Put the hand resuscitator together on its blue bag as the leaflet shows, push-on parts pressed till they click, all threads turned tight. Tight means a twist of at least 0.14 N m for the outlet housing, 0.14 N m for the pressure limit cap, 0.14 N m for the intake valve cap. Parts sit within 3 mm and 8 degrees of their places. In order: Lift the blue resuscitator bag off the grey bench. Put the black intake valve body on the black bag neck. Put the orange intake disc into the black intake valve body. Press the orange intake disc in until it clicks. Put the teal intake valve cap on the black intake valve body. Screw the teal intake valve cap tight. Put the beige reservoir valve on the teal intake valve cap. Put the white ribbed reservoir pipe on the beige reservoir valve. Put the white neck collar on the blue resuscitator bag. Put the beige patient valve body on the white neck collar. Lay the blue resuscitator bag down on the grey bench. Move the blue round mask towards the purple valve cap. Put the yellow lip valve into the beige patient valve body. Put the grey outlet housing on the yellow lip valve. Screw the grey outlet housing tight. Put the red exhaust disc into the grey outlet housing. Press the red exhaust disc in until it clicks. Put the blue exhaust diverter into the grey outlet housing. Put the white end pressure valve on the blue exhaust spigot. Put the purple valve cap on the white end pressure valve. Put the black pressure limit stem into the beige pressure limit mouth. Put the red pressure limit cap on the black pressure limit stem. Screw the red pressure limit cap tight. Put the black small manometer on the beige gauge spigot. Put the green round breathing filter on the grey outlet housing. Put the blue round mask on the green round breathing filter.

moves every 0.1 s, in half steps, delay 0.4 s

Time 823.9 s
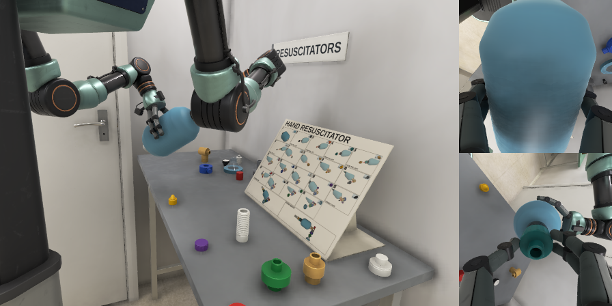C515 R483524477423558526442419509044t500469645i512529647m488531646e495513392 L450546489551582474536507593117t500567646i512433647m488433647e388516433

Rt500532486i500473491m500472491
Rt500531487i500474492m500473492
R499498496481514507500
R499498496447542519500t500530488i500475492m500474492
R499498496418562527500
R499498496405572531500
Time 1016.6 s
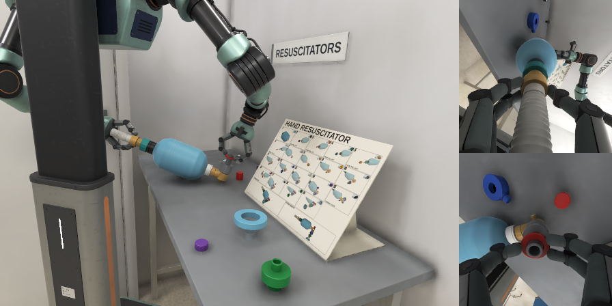C515 R503573513463593502588536470033t500473630i512522631m488523630e513495437 L408561518593533481535407513032t500524645i512475646m488476645e334509459

hold
R497500499
R497504499501500502500
R496508499
R496508499
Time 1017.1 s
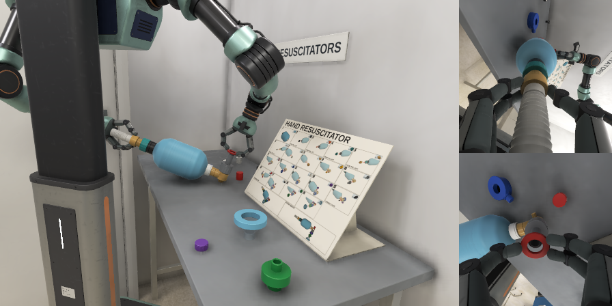C515 R505569513463593502588536470033t500473630i512522631m488523630e517490436 L408561518593533481535407513032t500524645i512475646m488476645e334509459

R494508500 Lt500461478i500533486
R496508501
R494508502
R494508500
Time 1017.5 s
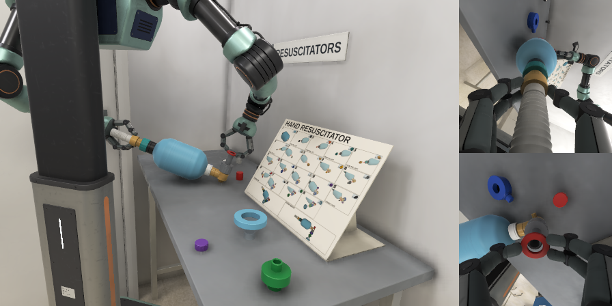C515 R504570513462592502588537470033t500473630i512522631m488523630e516491436 L408561518593533481535407513032t500524645i512475646m488476645e334509459

R493510498
R495510498
R496510499
R494508500
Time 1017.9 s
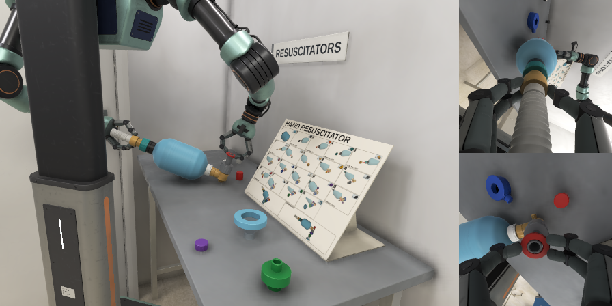C515 R504572513462592502588537470033t500473630i512522631m488523630e514494437 L408561518593533481535407513032t500524644i512475646m488476645e334509459

R496508499
R496508499
R496510499
R494510500
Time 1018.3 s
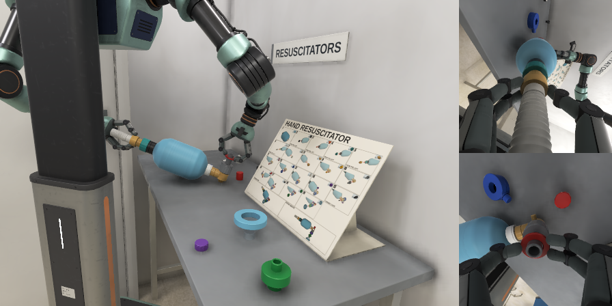C515 R503574513462592502588537470033t500473630i512522631m488523630e512496437 L408561518593533481535407513032t500524644i512475646m488476646e334509459

R494508500
R494508500
R496508499
R496510499
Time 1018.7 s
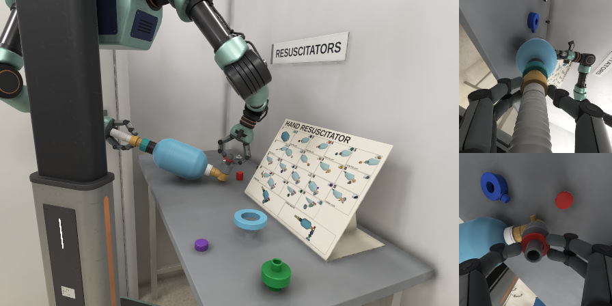C515 R502576513462592502588537470033t500473630i512522631m488523630e510498437 L408561518593533481535407513032t500524644i512475646m488476646e334509459

R496506499
hold
hold
hold
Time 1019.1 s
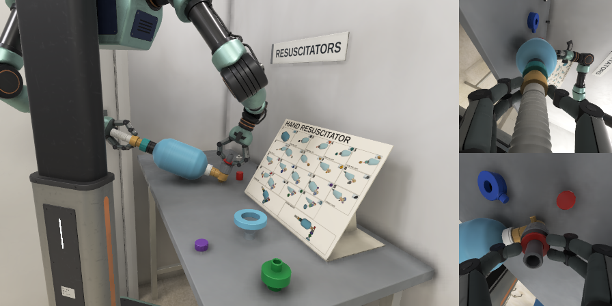C515 R501578513462592502588537470033t500473630i512522631m488523630e508499438 L408561518593533481535407513032t500524644i512475646m488476646e334509459

Rt500503499i500498499m500498499
Rt500499500i500499500m500499500
R500498500t500498500i500502500m500502500
Rt500497500i500503500m500503500
Rt500496500i500505500m500505500
Rt500497500i500506500m500505500
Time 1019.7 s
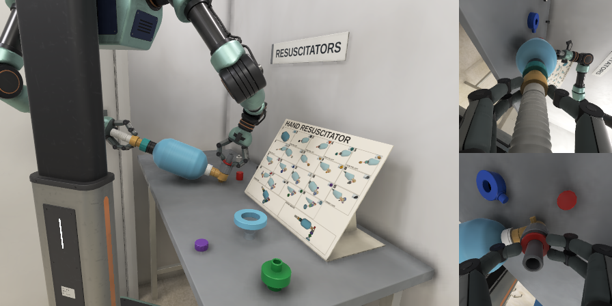C515 R501579513462592502588537470033t500473630i512522631m488523630e507500438 L408561518593533481535407513032t500524644i512475646m488476646e334509459

Rt500499500
hold
hold
hold
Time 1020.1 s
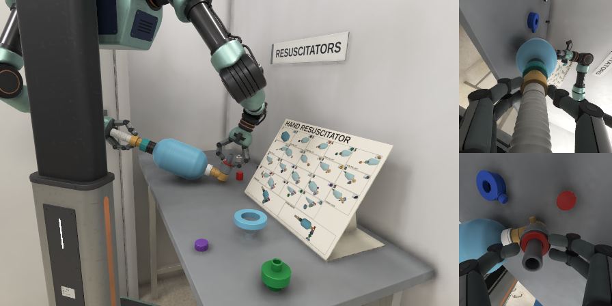C515 R501579513462592502588537470040t500469630i512526631m488527630e507500438 L408561518593533481535407513032t500524644i512475646m488476646e334509459

R497496499
R499494498
R502488499
R500484500
R498484501
R498490501
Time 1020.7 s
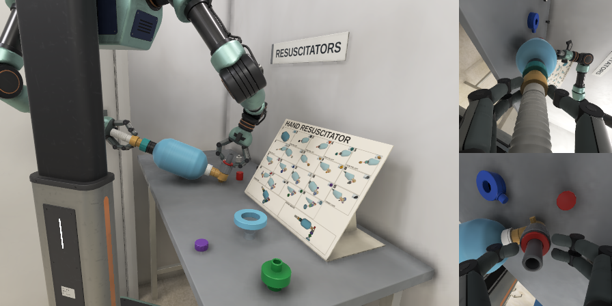C515 R501579513462592502588537470043t500469630i512529631m488529630e507500438 L408561518593533481535407513032t500524644i512475646m488476646e334509459

hold
hold
Rt500507500i500496500m500496500
Rt500508500i500489500m500488500
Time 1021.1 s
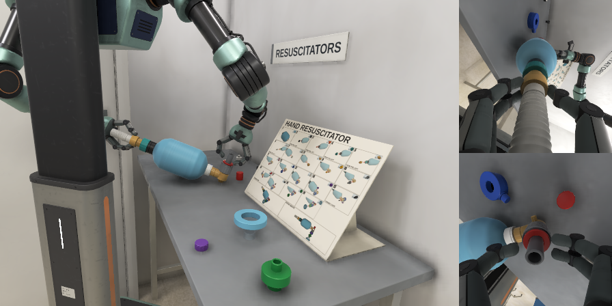C515 R501577513462592502588537470043t500469630i512529631m488529630e509498437 L408561518593533481535407513032t500524644i512475646m488476646e334509459

Ri500489500m500489500
Ri500495500m500495500
Ri500497500m500497500
Rt500501500
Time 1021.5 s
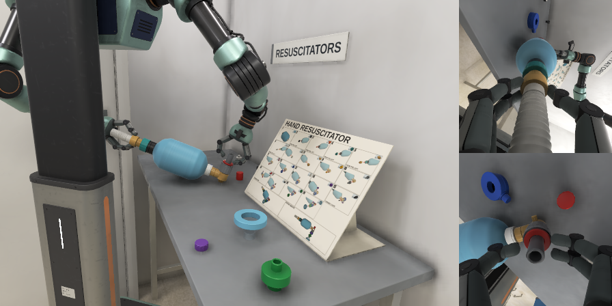C515 R502576513462592502588537470038t500472630i512527631m488527630e509498437 L408561518593533481535407513032t500524644i512475646m488476646e334509459

Rt500503500
Rt500500499
Rt500502498i500497499m500497499
Rt500503500i500499500m500499500
Rt500502500i500499500m500499500
Rt500502501i500501500m500501500
hold
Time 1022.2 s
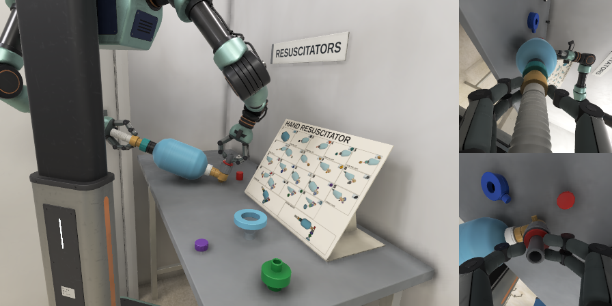C515 R502576513462592502588537470022t500478629i512518631m488518630e509498437 L408561518593533481535407513032t500524644i512475646m488476646e334509459

hold
R497500499499498496500
R497504499496498489500
R497506499495498487500
R497506499
R496508499
R496508499
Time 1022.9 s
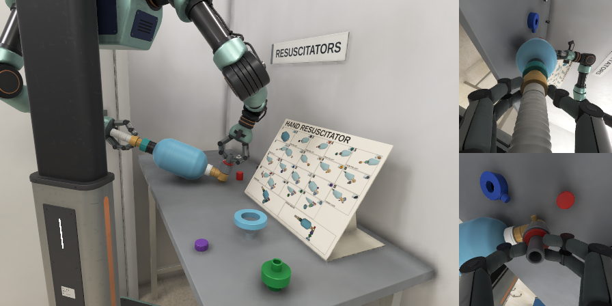C515 R502577513463593501589535471020t500481630i512518630m488518630e509498438 L408561518593533481535407513032t500524644i512475646m488476646e334509459

R496508499
R495510498
R495512498
R495516498i500500501m500500501
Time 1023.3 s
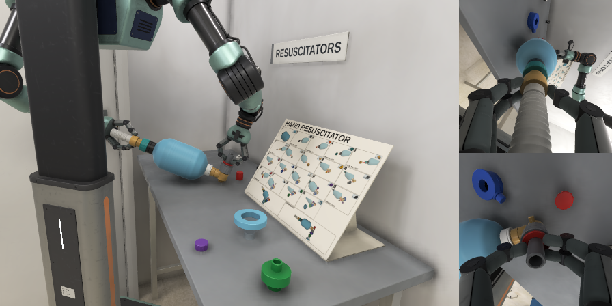C515 R501578513468595500591531471020t500481630i512518630m488518630e506501438 L408561518593533481535407513032t500524644i512475646m488476646e334509459

R493518498t500500501m500501501
R492522496t500502500i500499500m500499500
R492522496t500504500i500498500m500498500
hold
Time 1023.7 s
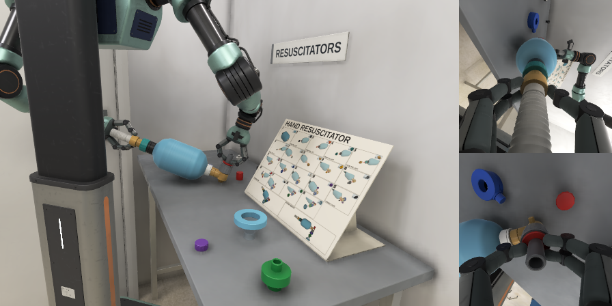C515 R501579513468595500591531471020t500481628i512518630m488517629e505502438 L408561518593533481535407513032t500524644i512475646m488476646e334509459

Rt500503501
R494518496
hold
R496514495t500500502i500500502m500501502
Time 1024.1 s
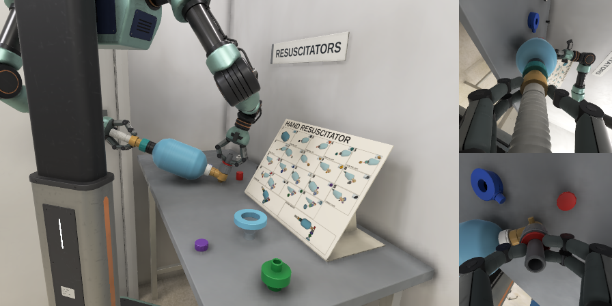C515 R501580513468595500591531471018t500482627i512517628m488517628e504503439 L407561518593533481535407513032t500524644i512475646m488476646e334509459

R499504496t500494503i500506502m500507503
R503496497t500488503i500513502m500513503
R505488496t500485504i500515502m500515502
R506482498t500486503i500512501m500513501
R504478499t500493502i500506501m500506501
R506472500t500498500i500502500m500502500
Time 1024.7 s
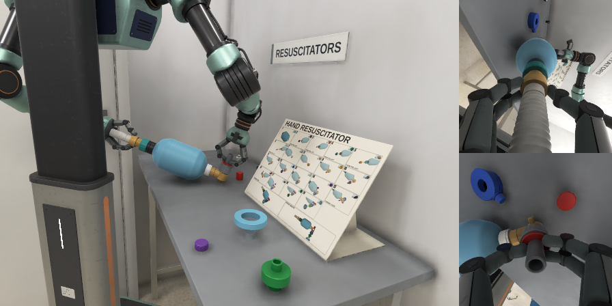C515 R501579513468595500591530471018t500482627i512517628m488517628e504502439 L407561518593533481535407513032t500524644i512475646m488476646e333509459

R510462499t500501499
R515454501
R517448500t500501499
R513460500
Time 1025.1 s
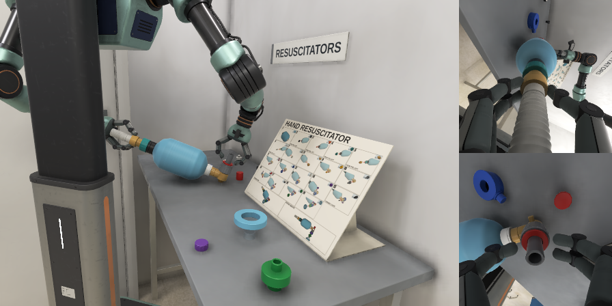C515 R502577513468595500591531471049t500466631i512532630m488532630e507500438 L408561518593533481535407513032t500524644i512475646m488476646e334509459

R506478498
hold
hold
R497500499
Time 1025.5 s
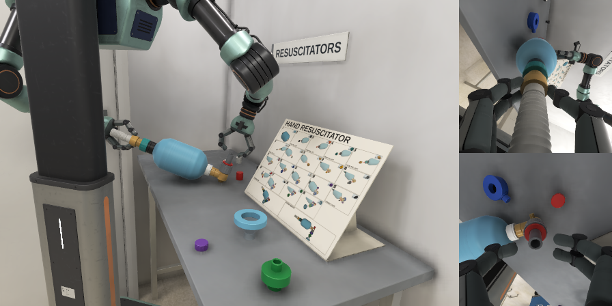C515 R505568513468595500591531471048t500467630i512532630m488532630e516492437 L408561518593533481535407513032t500524644i512475646m488476646e334509459

hold
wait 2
R497500499
hold
hold
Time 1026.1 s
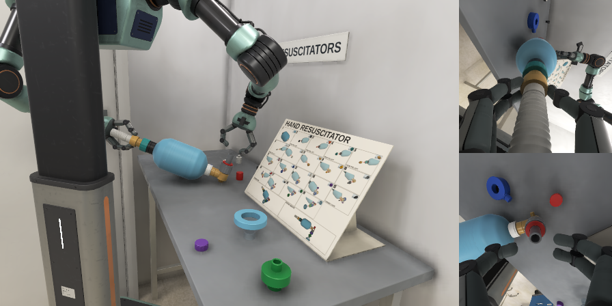C515 R506566513468595500591531471048t500467630i512532630m488532630e519489437 L408561518593533481535407513032t500524644i512475646m488476646e334509459

hold
R500482500
R500466500
R500460500
R496466499
R496478499
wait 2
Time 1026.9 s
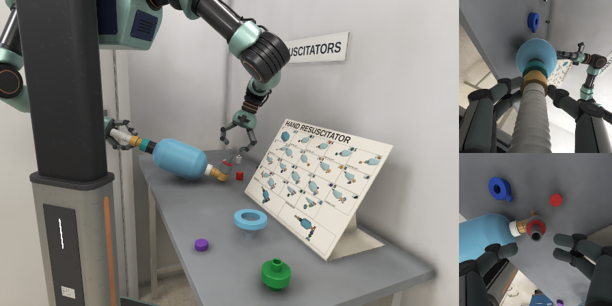C515 R506563513468595500591531471048t500467630i512532630m488532630e521486437 L408561518593533481535407513032t500524644i512475646m488476646e334509459

hold
L498498501 B500499501
L498498505500502500500 B498498503
L497498510 B496496507
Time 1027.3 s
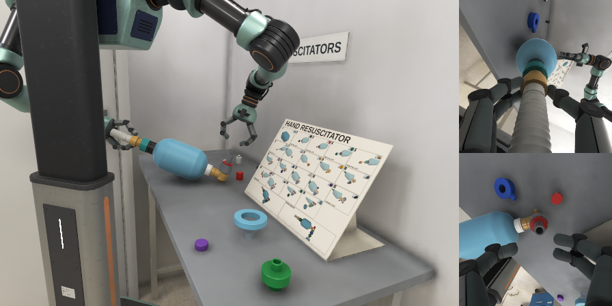C515 R506558513468595500591531471048t500467630i512532630m488532630e525480437 L408561518593533481535407513032t500524644i512475646m488476646e334509459

L496498512500504500500 B494493511
L496498512499506498500 B493491514
L496498518501508497500 B492489516
L497498522502506499500 B491488517
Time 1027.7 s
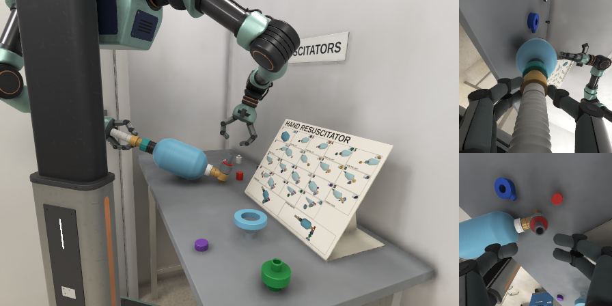C515 R506558513468595499591531471048t500467630i512532630m488532630e526480437 L408561518593533481536407513032t500524644i512475646m488476646e334509459

L497498522500506500500 B490488518
L497498520500506500500 B490488518
L495498521500508500500 B491489518
L494498519500506500500 B492490516
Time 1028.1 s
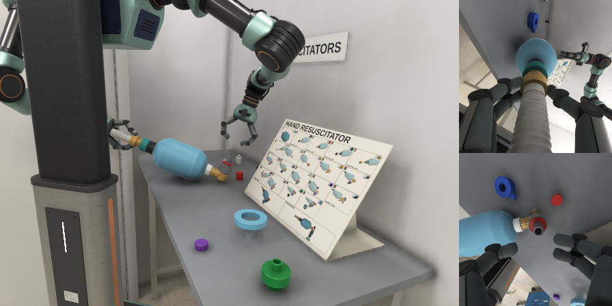C515 R506558513468595498592531475048t500467630i512532630m488532630e529480438 L408561518593532481535407513032t500524644i512475646m488476646e336511458

L495498517499506498500 B493492514
L496498512 B495493510
L494500508500502500500 B497495507
hold
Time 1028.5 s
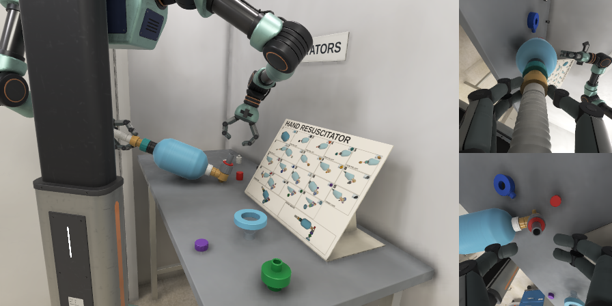C515 R508558514468595497593531480048t500467630i512532630m488532630e534480440 L408561518593533481536407513032t500524644i512475646m488476646e340514455

hold
hold
hold
Rt500496505i500504505m500504505
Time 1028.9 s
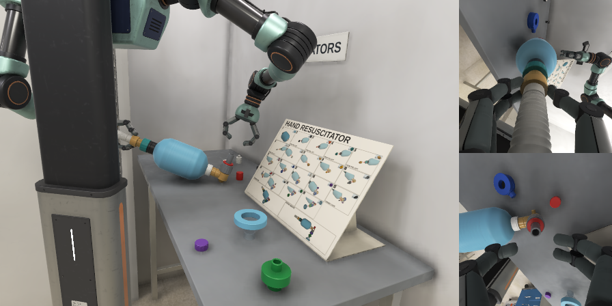C515 R508558514468595496593531482048t500467630i512532630m488532630e537480441 L408561518593533482535407513032t500524644i512475646m488476646e342515454

Rt500486512i500516513m500516513
Rt500474516i500531516m500531516
Rt500467511i500534510m500534510 L497498499
Rt500475504i500521504m500521504
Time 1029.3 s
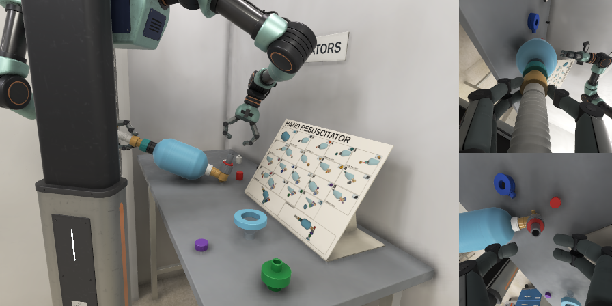C515 R508558514468595496593531482048t500467630i512532630m488532631e537480441 L408561518593533482535407513032t500524644i512475646m488476646e342515454

Rt500484499i500512500m500512500
hold
hold
R499504509510482499500t500503500i500496500m500497500
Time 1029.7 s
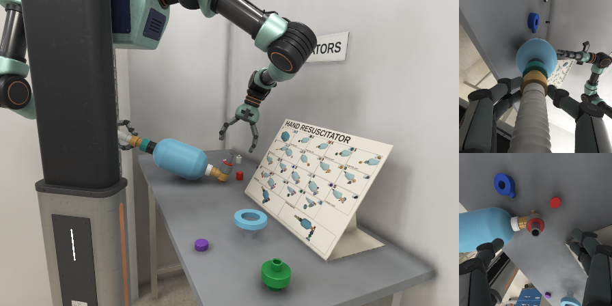C515 R508558514468595496593531482114t500436647i512567647m488567647e537480441 L408561518593533482535407513032t500524644i512475646m488476646e342515454

R499512522522464496500t500514500i500488500m500488500
R496520535532446493500i500489500
R494524542535434492500t500510499i500489499m500490499
R491526546537426489500t500506500i500489500m500490500
R489524546536426487500t500505500i500489500m500489500
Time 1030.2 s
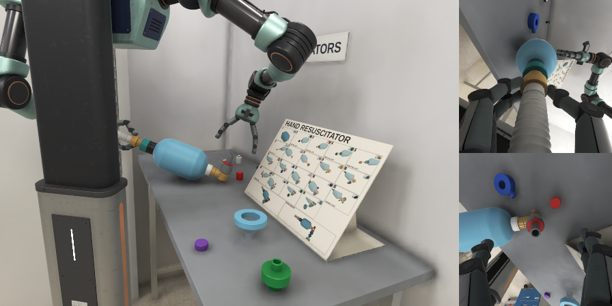C515 R508559515468595496594531486126t500426645i512573647m488573647e537481441 L408561518593533482535407513032t500524644i512475646m488476646e342515454

R486522550535426484500t500504500i500488500m500488500
R484520550534424482500t500505500i500496500m500491500
R479518548531424480500t500507500i500495500m500496500
R475516549529424479500t500508500m500497500
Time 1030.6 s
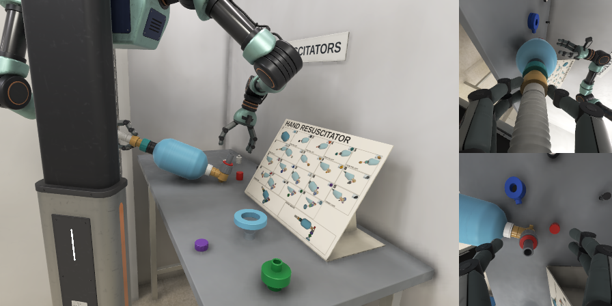C515 R508564523472596506591524535100t500441645i512558647m488559647e528493442 L408561518593533482535407513032t500524644i512475646m488476646e342515454

R471514550529424479500t500508501i500490500m500491500
R469512551526424478500t500499500i500499500m500499500
R465508551526424476500t500502500i500497500m500497500
R460506550523422475500t500501500i500503500m500503500
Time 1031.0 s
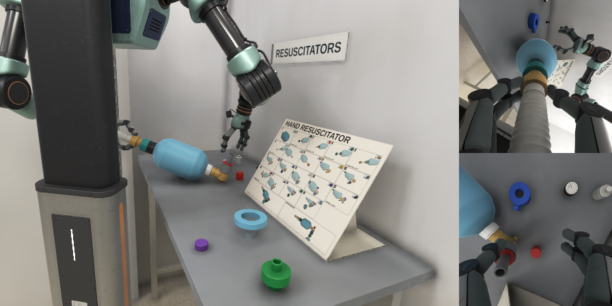C515 R505569534478596516561501579084t500447646i512548647m488547647e517504446 L408561518593533482535407513032t500524644i512475646m488476646e342515454

R463510539516422473500t500502500
R466514529509422471500
R470520511503422471500
R471522495496420472500
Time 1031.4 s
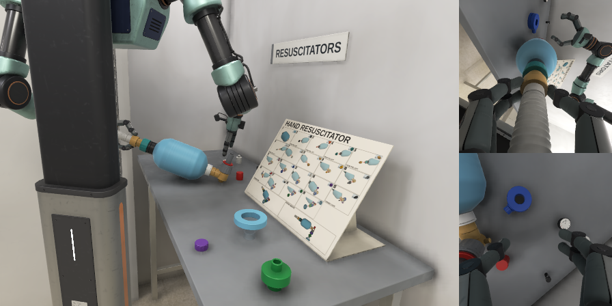C515 R499571545482596523510479597075t500452646i512543647m488543647e503513452 L408561518593533482535407513032t500524644i512475646m488476646e342515454

R471524485491418474500
R472522482488420477500
R470518481484420480500
R467514480483418483500
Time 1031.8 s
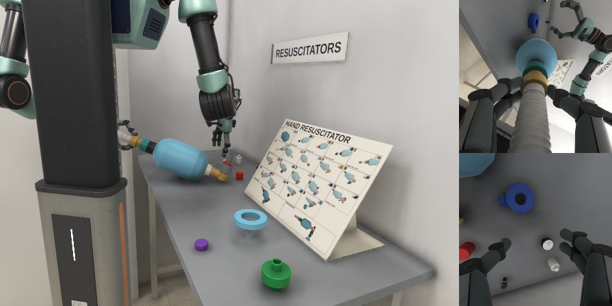C515 R492575551487597522455475586075t500453646i512545647m488545647e490518459 L408561518593533482535407513032t500524644i512475646m488476646e342515454

R464510481483420487500
R464508481481422490500
R469502485483436493500
R479500488488454496500
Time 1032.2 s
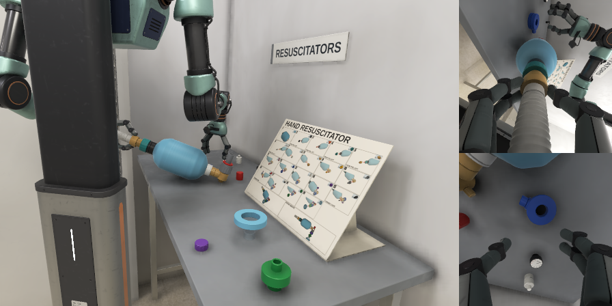C515 R486580548495600508412492547075t500453646i512545647m488545647e478520464 L408561518593533482535407513032t500524644i512475646m488476646e342515454

R489498493493476498500
hold
R501498497500500500500 Lt500462479m500532486
hold
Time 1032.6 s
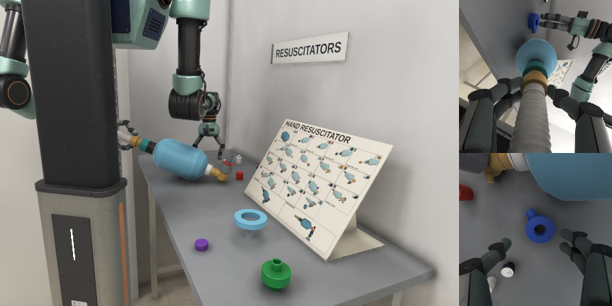C515 R480581544502600495400502498075t500453646i512545647m488545647e467520468 L408561518593533482535407513032t500524644i512475646m488476646e342515454

R501502497
R501510496
R500522494503500501500
R500528494
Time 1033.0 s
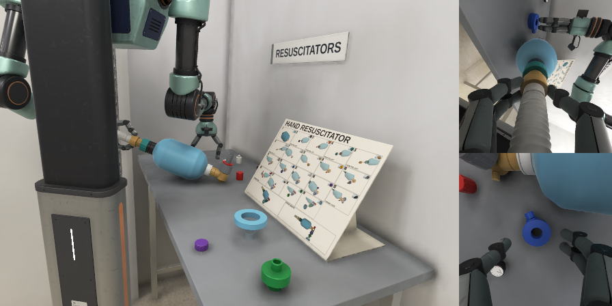C515 R478581543503600492401502487075t500453646i512545647m488545647e465520469 L408561518593533482535407513032t500524644i512475646m488476646e342515454

R501530496
R501530497
R499530498
R500526500
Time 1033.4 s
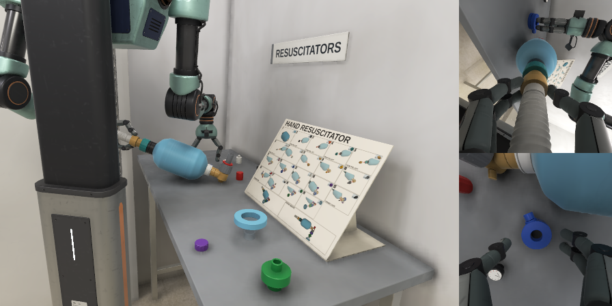C515 R478585543503600493401502487075t500453646i512545647m488545647e465520469 L408561518593533482535407513032t500524644i512475646m488476646e342515454

R499520498
hold
hold
hold
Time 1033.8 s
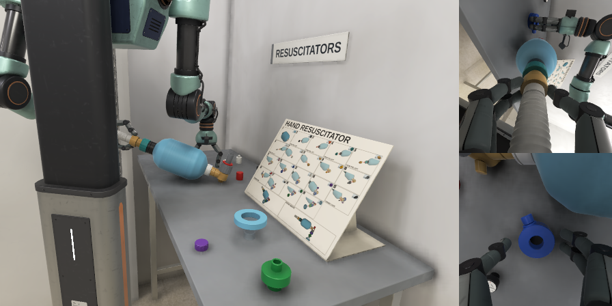C515 R478591543503600493401502487075t500453646i512545647m488545647e466520469 L408561518593533482535407513032t500524644i512475646m488476646e342515454

hold
hold
R501498497
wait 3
Rt500508500i500492500m500492500
Rt500511500i500488500m500488500
Rt500511500i500488500m500488500
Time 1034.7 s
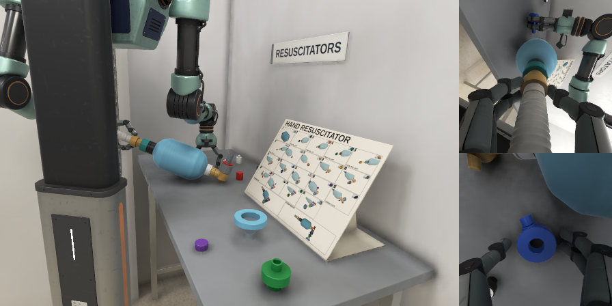C515 R478593543503600493401502487075t500453646i512545647m488545647e466520469 L408561518593533482535407513032t500524644i512475646m488476646e342515454

Rt500505499i500496499m500496499
Rt500519495i500485497m500485497
Rt500505499i500496499m500496499
Rt500521495i500483497m500483497
Rt500535487i500472492m500472492
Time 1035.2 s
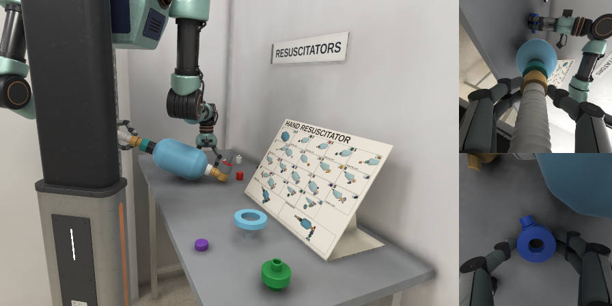C515 R478593543503600493401502487054t500464646i512534647m488535647e466520469 L408561518593533482535407513032t500524644i512475646m488476646e342515454

Rt500537484i500471491m500470491
Rt500534487i500473492m500473492
Rt500528490i500478494m500477494
Rt500524493i500480496m500480496
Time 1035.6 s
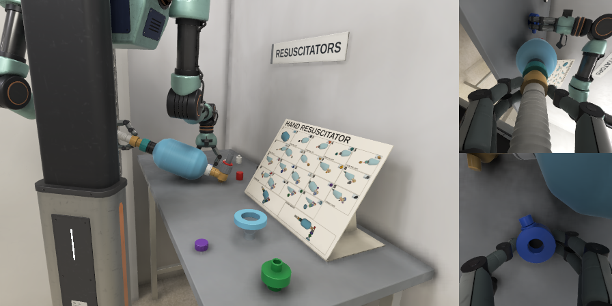C515 R478593543503600493401502487048t500467645i512532646m488532646e466520469 L408561518593533482535407513032t500524644i512475646m488476646e342515454

Rt500522494i500482496m500482496
R501490497t500519495i500484496m500483496
R501476497t500518496i500484497
R500458500t500518496m500484497
R499440498t500518496i500485497m500485497
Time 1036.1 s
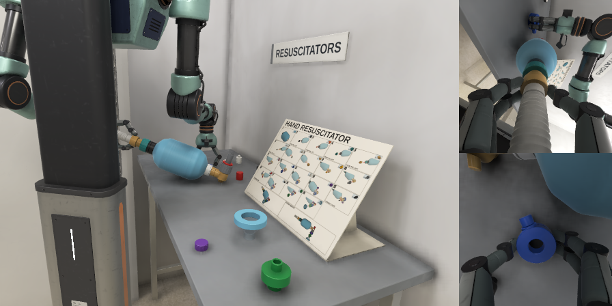C515 R478593543503600493401502487047t500468645i512532646m488532646e466520469 L408561518593533482535407513032t500524644i512475646m488476646e342515454

R499436498t500518496i500486497
R501448496t500517496i500487497m500486497
R499466498m500487497
R499484498t500516496
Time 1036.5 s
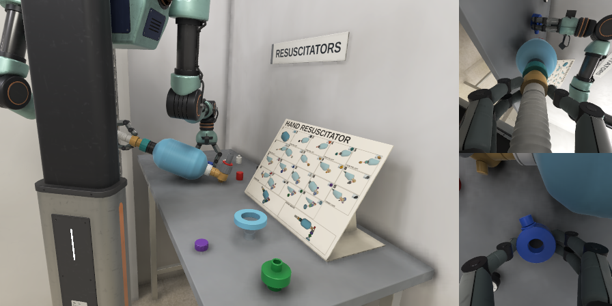C515 R479589543503600493401502487048t500467645i512532646m488532646e466520468 L408561518593533482535407513032t500524644i512475646m488476646e342515454

hold
R501498497
hold
L497498497 B500499499
